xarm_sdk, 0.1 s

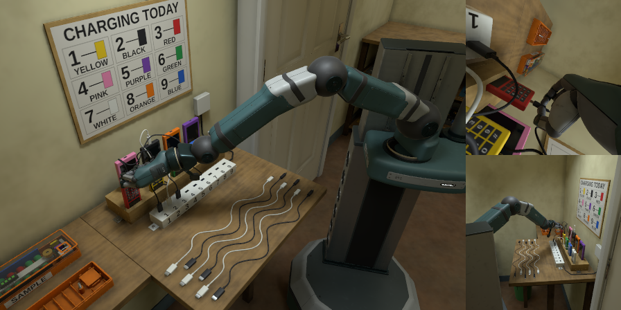R 365 -776 154, -24 -92 -30, 97 -26 2, 0, tips 18 35 106, 19 54 108, 7 45 63. Base. Camera 1011 -327 749, -79 -18 -59, -22 98 0
arm.set_servo_cartesian([365.1, -775.8, 153.9, 176.9, 72.5, 72.1])
arm.set_gripper_position(0)
arm.move_thumb(18.1, 35.3, 106.2)
arm.move_index(18.7, 54.5, 108.4)
arm.move_middle(6.9, 44.8, 62.7)
base.move(0.0, 0.0, 0.0)

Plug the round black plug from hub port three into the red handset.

arm.set_servo_cartesian([364.4, -777.0, 151.8, 177.3, 72.4, 72.5])
arm.move_thumb(21.1, 55.3, 94.2)
arm.move_index(23.7, 35.5, 94.4)
arm.move_middle(6.9, 44.8, 63.9)
base.move(-0.1, 0.0, 0.0)
